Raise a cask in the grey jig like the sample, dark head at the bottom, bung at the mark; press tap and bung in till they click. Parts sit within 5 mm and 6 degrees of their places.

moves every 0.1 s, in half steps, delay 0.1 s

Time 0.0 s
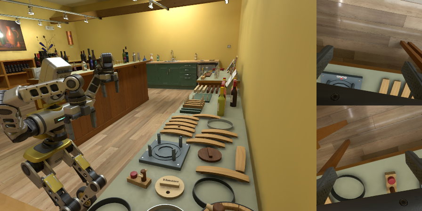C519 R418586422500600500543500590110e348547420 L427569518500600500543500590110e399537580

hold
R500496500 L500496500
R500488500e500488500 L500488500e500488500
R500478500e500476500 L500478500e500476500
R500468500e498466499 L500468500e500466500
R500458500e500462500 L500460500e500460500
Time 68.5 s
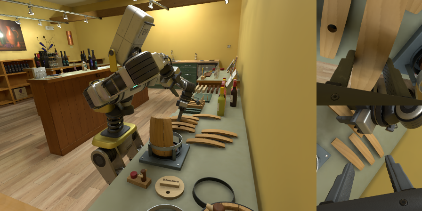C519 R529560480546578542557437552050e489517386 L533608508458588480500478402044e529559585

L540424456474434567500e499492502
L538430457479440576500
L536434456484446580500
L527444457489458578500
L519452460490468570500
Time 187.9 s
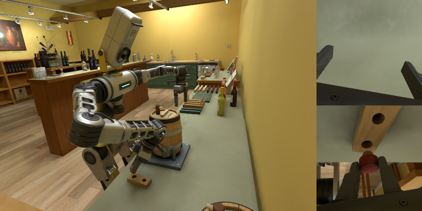C519 R468624412447585500500500400030e447554365 L537594532500600500560500580110e508546597

R501492498
R500498500
hold
hold
hold
B493500500
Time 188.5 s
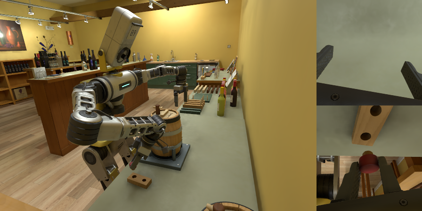C519 R468622412447585500500500400030e447554365 L537594532500600500560500580110e508546597

B481500500
B467500500
B456500500
B447500500
B441500500
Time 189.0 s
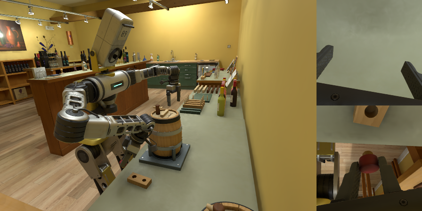C519 R448622420447585500500500400030e429554372 L517594540500600500560500580110e491546604

B438500500
B438500500
B442500500
B449500500
B458500500
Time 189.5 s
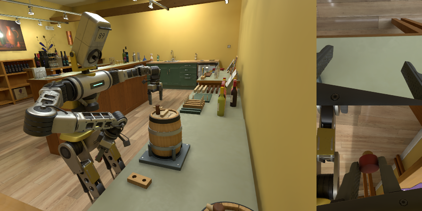C519 R420622431447585500500500400030e400554384 L490594551500600500560500580110e461546617

B469500500
B482500500
hold
hold
hold
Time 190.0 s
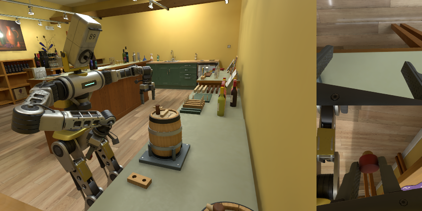C519 R413622434447585500500500400030e391554387 L482594554500600500560500580110e453546620

hold
hold
hold
R508500506499502493500
R520498515496506483500
